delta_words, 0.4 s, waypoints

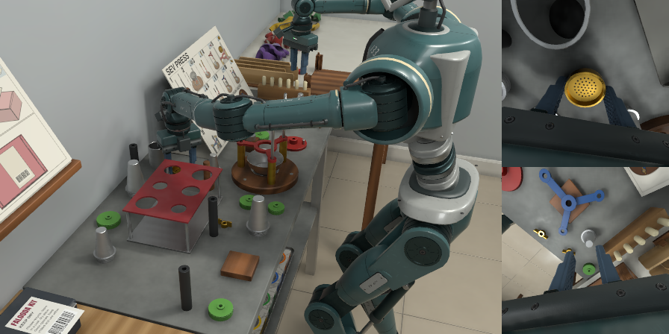R 162 665 1692, -1 100 0, -68 0 73, 32. L -188 806 1295, 0 100 0, 88 0 47, 57. Base. Camera 828, 0 53 85, 100 -1 0

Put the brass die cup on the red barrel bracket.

R right 0 L up 15 close 8 B500500500
